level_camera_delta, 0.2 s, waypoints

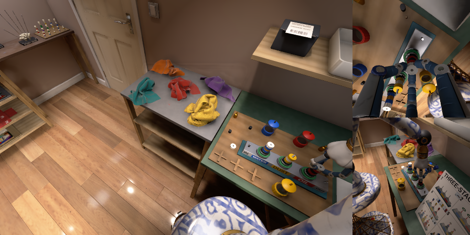R 536 554 210, -1 100 0, -57 0 -82, 19, tips 0 -18 145, 19 5 145, -12 9 145. Base. Camera 682, 0 78 63, 100 0 0

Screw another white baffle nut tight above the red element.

R501500499499536500485t500517491i473494485m515484487 B500500500
